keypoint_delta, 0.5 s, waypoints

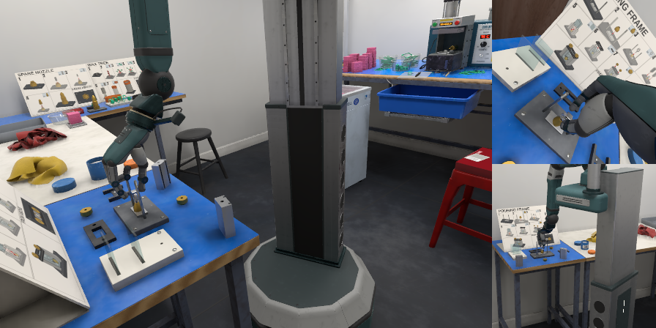R -280 293 606, -1 100 1, -75 0 -67, 12, tips 15 28 125, 15 66 126, 7 44 72. Base. Camera 1164, -4 39 92, 99 10 0

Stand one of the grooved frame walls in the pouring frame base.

R500488500516500514484500486t500483500i500517500m499500501 B500500500
